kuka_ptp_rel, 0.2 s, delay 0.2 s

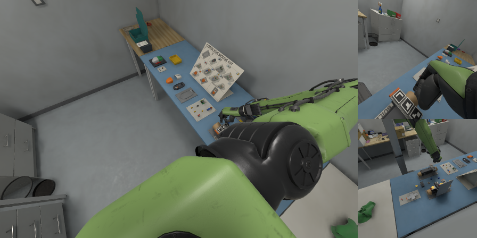R joints -60 80 87 26 69, 251 -461 157, -5 20 -98, 94 35 2, 0, tips 21 45 80, 17 48 124, 6 43 75, -10 40 66. Torso joints 902. Base. Camera 105 -36 839, 40 -26 -88, -54 -84 0

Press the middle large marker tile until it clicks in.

PTP_REL {A1 2.34, A2 -4.75, A3 -3.50, A4 4.82, A5 -6.04}
